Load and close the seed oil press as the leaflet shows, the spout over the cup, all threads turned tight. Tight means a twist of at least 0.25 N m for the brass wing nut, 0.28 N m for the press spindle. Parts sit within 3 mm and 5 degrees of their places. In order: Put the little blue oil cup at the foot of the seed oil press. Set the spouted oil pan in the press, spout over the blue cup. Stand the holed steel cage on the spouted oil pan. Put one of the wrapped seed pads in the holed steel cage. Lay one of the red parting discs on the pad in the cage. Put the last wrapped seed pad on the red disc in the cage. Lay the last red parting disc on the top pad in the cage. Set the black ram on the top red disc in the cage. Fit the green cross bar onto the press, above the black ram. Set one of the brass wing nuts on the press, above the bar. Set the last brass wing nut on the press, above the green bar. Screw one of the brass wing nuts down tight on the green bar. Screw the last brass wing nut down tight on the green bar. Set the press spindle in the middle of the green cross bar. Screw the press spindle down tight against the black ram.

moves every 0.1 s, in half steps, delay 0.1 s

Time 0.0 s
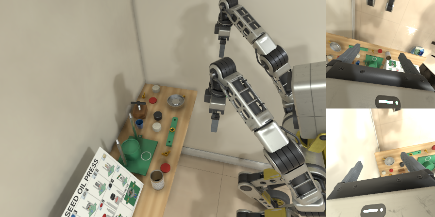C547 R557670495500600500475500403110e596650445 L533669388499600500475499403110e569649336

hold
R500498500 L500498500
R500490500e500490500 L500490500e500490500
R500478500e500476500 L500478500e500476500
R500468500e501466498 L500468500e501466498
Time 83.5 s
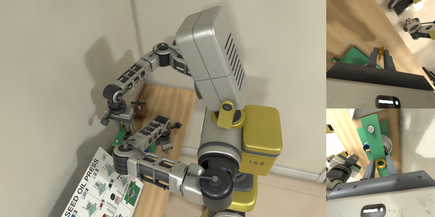C547 R439712414500600500404500528030e487653467 L482756411500600500532500405018e455671351

hold
hold
R501496503501500498500
R503468503501498498500
R505436509502496501500 L500494500
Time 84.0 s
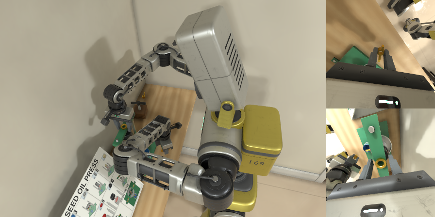C547 R439712414500600500404500528044e487653468 L482756411500600500532500405018e455671351

R517426536504488500500 L500476500
R530434564505482498497 L500454500
R540456586505478498500 L495436498500502500500e490456489
R546480598507478499500 L488424497e490450484
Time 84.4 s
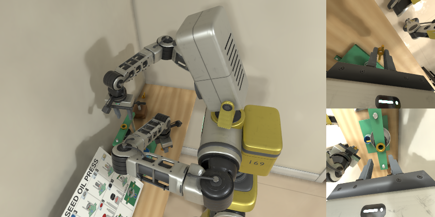C547 R443697421500600503402500520041e492646473 L482751411500600500532500405018e455668350

R546494602507478499500e537494534 L481420494e489452480
R546502602507476499500e572506559 L471422491498502499500e493454473
R543512605506476501500e577516557 L464428488e492460468
R534518605506476501500 L456432487500502500500
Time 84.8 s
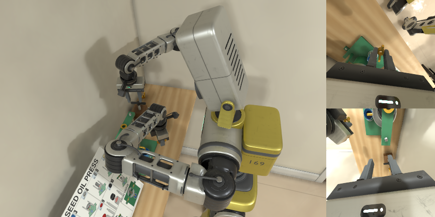C547 R453695443500600508400500502041e507646487 L478734410500600500530500405018e452657345

R522534602507476499500 L447440482500504500500
R510548599509474500500 L439446479
R499558594508474501500 L437450480500502500500
R491564588508476501500 L435452479
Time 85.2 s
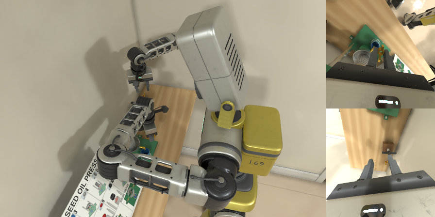C547 R459702466498599513401500483041e522652495 L466720406500600500528500404018e450650337

R484570583508478501500 L433454478499504502500
R481574581507478503500 L435454479
R481574581507476503500 L435454479500502500500e500480476
R481574581507476503500 L433456478500504500500e501480478
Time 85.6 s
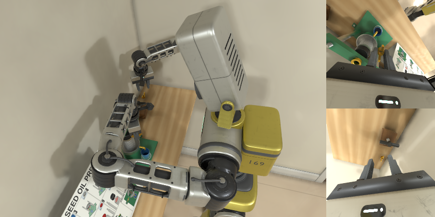C547 R456717485494598517406500466041e528658498 L452709401500600500526500403018e449647329

R480574579505478502500 L433462478e501486483
R480574579505478504500 L437470480500502500500
R481576577506478505500 L454488486500502500500
R481578571506478505500e479522493 L471506491
